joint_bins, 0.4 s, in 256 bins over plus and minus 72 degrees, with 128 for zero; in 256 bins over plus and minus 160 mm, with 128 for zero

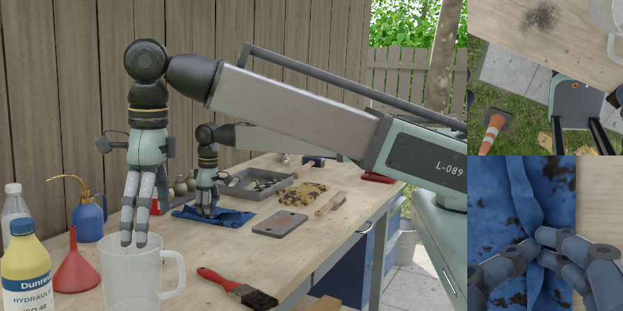R joints 17 87 267 0 -87 -89, 707 -370 21, 0 0 -100, 30 95 0, 0, tips 0 -13 143, 12 -1 145, -12 -1 145. L joints 14 109 227 0 -109 76, 645 316 260, 0 0 -100, 0 -100 0, 126, tips 0 75 145, 12 -74 147, -12 -74 147. Torso joints 687. Camera 395 1030 540, 16 -96 -23, -99 -17 2

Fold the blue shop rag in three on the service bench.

128 128 128 128 128 128 0 128 129 128 128 128 128 128 128 128 128 128 128 128 128 128 255 128 128 128 128 128 128 128 128 128 128
